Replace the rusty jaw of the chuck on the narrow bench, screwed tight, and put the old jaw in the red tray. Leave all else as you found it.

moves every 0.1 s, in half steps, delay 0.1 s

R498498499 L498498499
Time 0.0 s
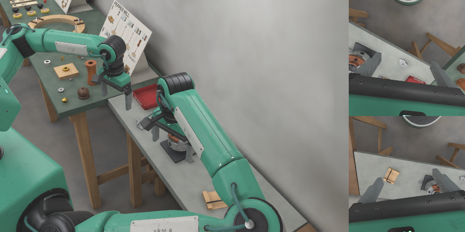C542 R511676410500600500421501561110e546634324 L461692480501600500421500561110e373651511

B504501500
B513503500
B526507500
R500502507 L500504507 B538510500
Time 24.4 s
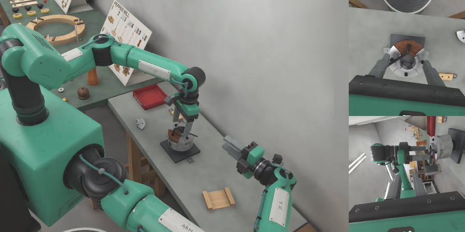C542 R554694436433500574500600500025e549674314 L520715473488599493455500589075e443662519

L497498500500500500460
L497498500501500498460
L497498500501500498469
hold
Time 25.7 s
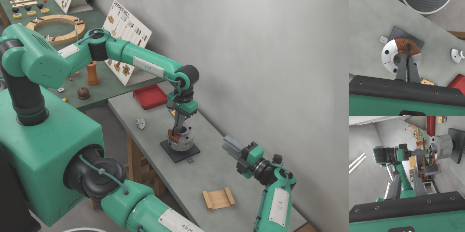C542 R554694436433500574500600500025e549675314 L518715476495600495420499560004e438658523

L479496504508426496500
L479498502506426499500
L477498500503428500500
L478498499502426501500
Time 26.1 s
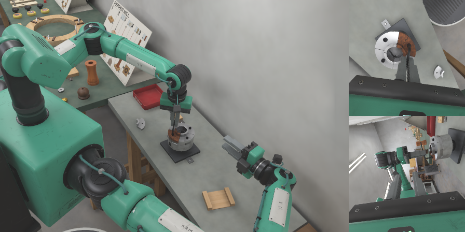C542 R554694436433499574500600500025e549675314 L514714477500600500401500511004e434653526

L478498496500426500500
L479498494500428500500
R496498499501500498496 L480498493500428500500e497482498
R489498502502496494500 L483498490502428501500e499478494
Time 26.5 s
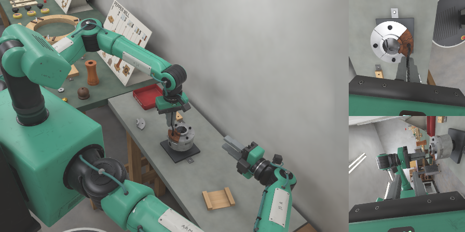C542 R555694436433499574500600500025e549675314 L510714476501600500409501459004e432651527

R480500503502490487500 L484498488502432501500e499480494
R468502506506482475500 L487498490500448500500
R456506509509474464500 L491498496500466500500
R446508512513466455500 L494498498
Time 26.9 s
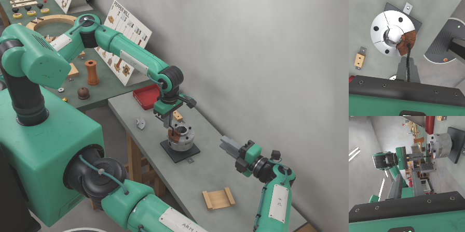C542 R551695437428504569509600503021e551674316 L508714474501600500437500422004e431647526

R442508517518460449500e533474552 L496498499500500500500e505502496
R446510519519456447500 L497494500
R453510523519454447500 L496490502
R458514526519452447500 L496482499
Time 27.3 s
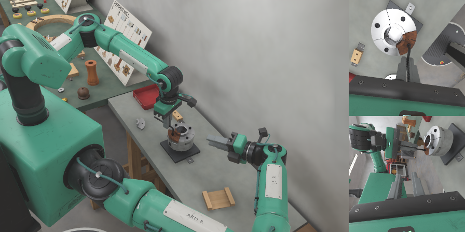C542 R541697440416524549539590521021e557670325 L508714474501600500441500419004e431646526

R464510531523452450500 L494474501
R469510532524452451500 L484470505502492501500
R473512532523450452500e523460580 L468470509500480500500
R472510531523448452500e519460582 L444470515500464500500
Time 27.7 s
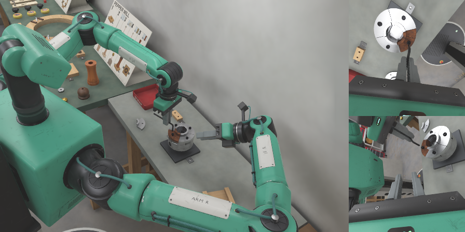C542 R534700446417550526555566550021e563663341 L507710475500600500443500418004e429644526

R470508533523448455500e514462578 L422474524500450500500
R470510530522448457500e509464574 L400480533500436500500
R468510529522446457500e505460574 L388482536499426502500
R467508528522444457500 L381484539500420503500
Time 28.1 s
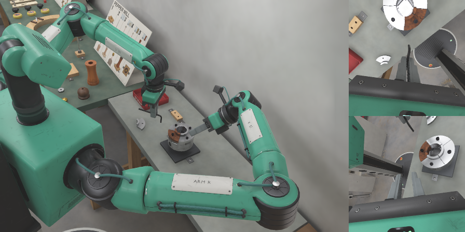C542 R529702453431572506547538579021e566655356 L492705479501600500473501404004e416637533

R467508528523444460500 L380486538500420503500
R468508529521444461500 L380486538502420501500
R470508530520444460500 L380484538500420500500e374476516
R469506532520442460500 L379484539500420500500e367480508
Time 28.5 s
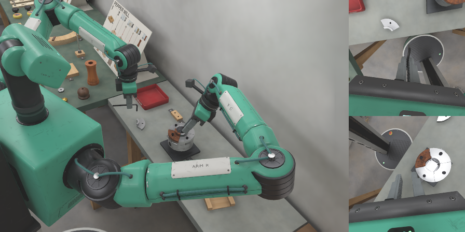C542 R523704459455589496518514597021e566648370 L468702488501600500529500404004e392631539

R466506532519442462500 L379484539500420503500e363488503
R469510532518444463500e483466567 L380486538500420503500e362498497
R473512530515450466500e483470560 L385486537500422503500e362508492
R480516523512460474500e486482549 L398488533502430501500e374516486
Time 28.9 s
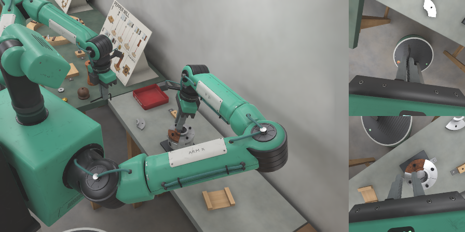C542 R517706466484599495479501598021e564641384 L444699496500600500577500436004e363629540

R485518516509470482500 L412488527502440501500e390520483
R491520508506484489500 L438490519500458503500e422518487
R496518502504492495500 L460494513500472503500e452514491
R501510498501498498500 L481498506500486503500e475506496
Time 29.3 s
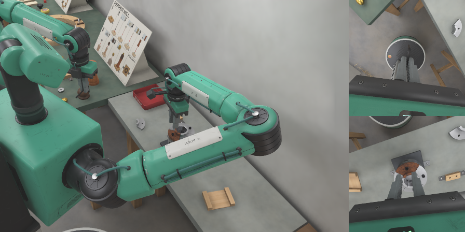C542 R514710471499600499457500590021e562638392 L425697502501600500597500474004e340632537

R501502498
L500498497500500500500
hold
L498498499
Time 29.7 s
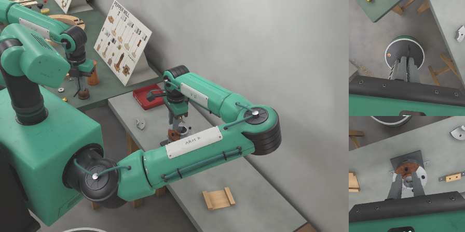C542 R514711471500600500456500590021e562638393 L423697503499600500598501480004e337633536

hold
R501500496 L500498497
hold
L501498496
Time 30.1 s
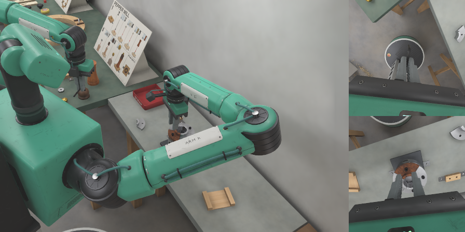C542 R514711471500600500456500590021e562638393 L423697503500600500598500480004e337633536

hold
hold
hold
R500504497
R498512496
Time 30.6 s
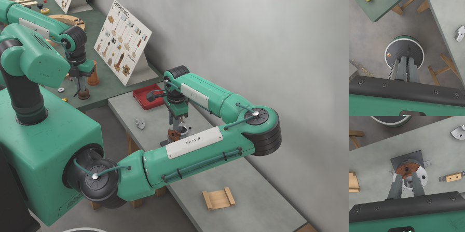C542 R514711471500600500456500590021e562638392 L423697503500600500598500480004e337633536

R497524498
R497532498
R497536498
R500536497
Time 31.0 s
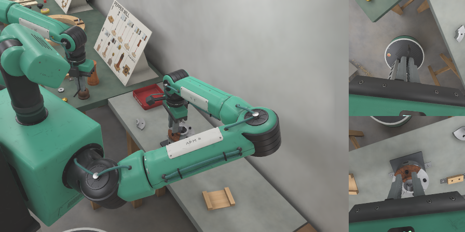C542 R514716470500600500456500590021e562640394 L423697503500600500598500480004e337633536

R500528497
R500518497501498498500
hold
hold
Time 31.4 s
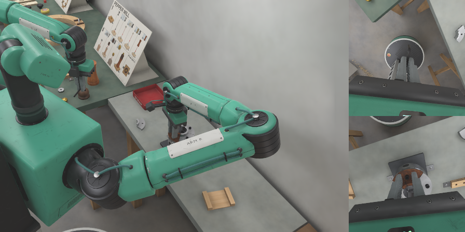C542 R514722470500600500456500590021e563643395 L423697503500600500598500480004e337633536

R498498499
R498498499500500500478
hold
hold
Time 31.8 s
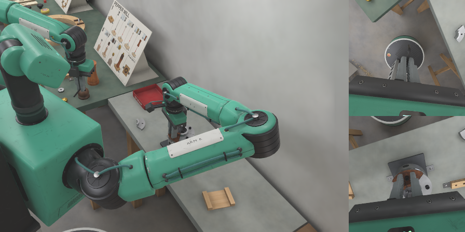C542 R513723470500600500456500590009e563644395 L423697503500600500598500480004e337633536

hold
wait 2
R500498497500488500500
R500496497500476500500e500498500
R500492497500480500500
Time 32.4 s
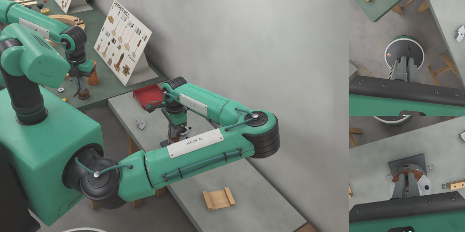C542 R513723470500600500451500587008e563644395 L423697503500600500598500480004e337633536

R498486499
R498476499
R497464500
R490456510500504500500
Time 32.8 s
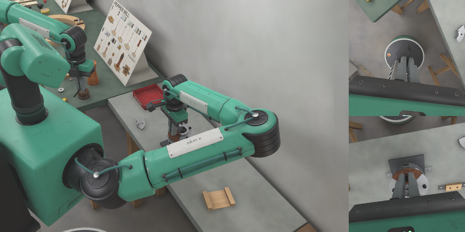C542 R513719470500600500445500584008e563642395 L423697503500600500598500480004e337633536

R478454523500508500500
R461460543500514500500
R446474559500518500500e465472576
R435496574500520500500e457480595
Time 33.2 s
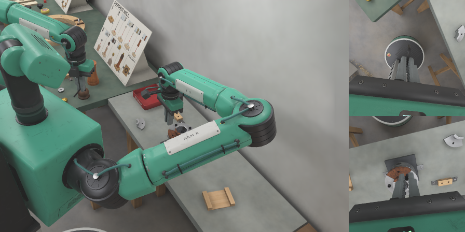C542 R508711477500600500452500588008e560638400 L423697503500600500598500480004e337633536

R430518580500520500500e454498605
R430542580502522501500e453514607
R434558575502522501500e452524601
R440570570503524500500e449532595
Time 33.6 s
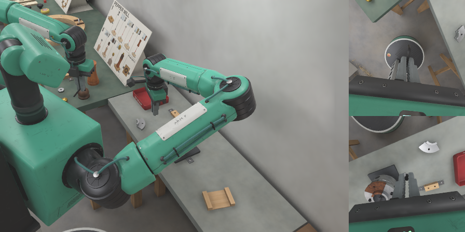C542 R494716494500600499466501594008e550636421 L423697503500600500598500480004e337633536

R446574562503526500500
R457568548502526501500
R469558534502524501500
R483542520502520501500
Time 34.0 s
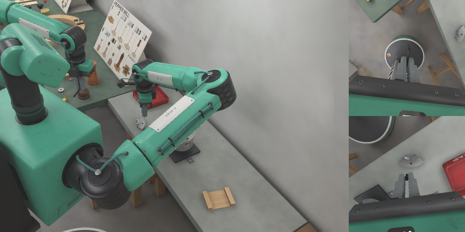C542 R483730506500600499483501599008e541643438 L423697503500600500598500480004e337633536

R492528507502516501500
R497512500
hold
hold
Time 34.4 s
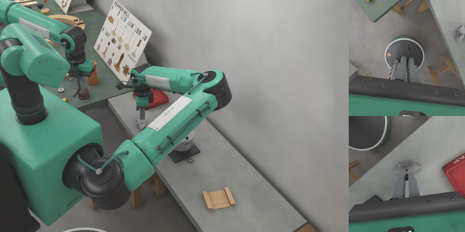C542 R482736509500600500492500600008e538647442 L423697503500600500598500480004e337633536

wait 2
R500502497
R500506497
R500510497500502500500
R500510497
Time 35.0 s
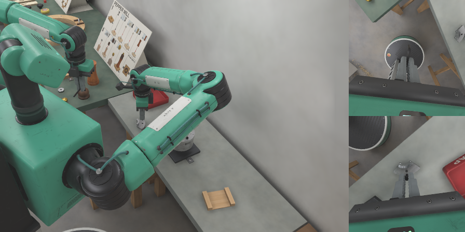C542 R481737509500600500492500600008e538647442 L423697503500600500598500480004e337633536

R500510497
R500508497
R500508497
R500510497
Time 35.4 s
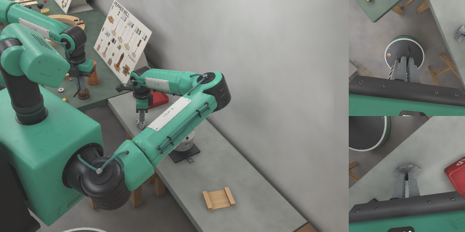C542 R481739508500600500493500600008e538648443 L423697503500600500598500480004e337633536

R501510496
R501510496
R500508497
R500508497
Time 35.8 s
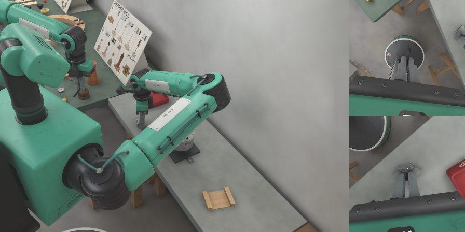C542 R481742508500600500493500600008e538650443 L423697503500600500598500480004e337633536

R501508498
R501506498
hold
R500498497
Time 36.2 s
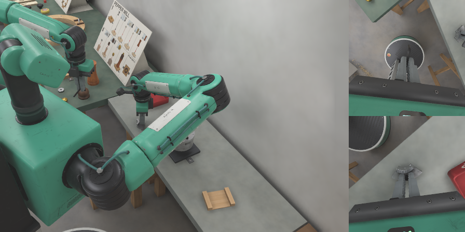C542 R481743509500600500493500600008e538651444 L423697503500600500598500480004e337633536

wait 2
R500498497501500498512
hold
R500498497500500500500
hold
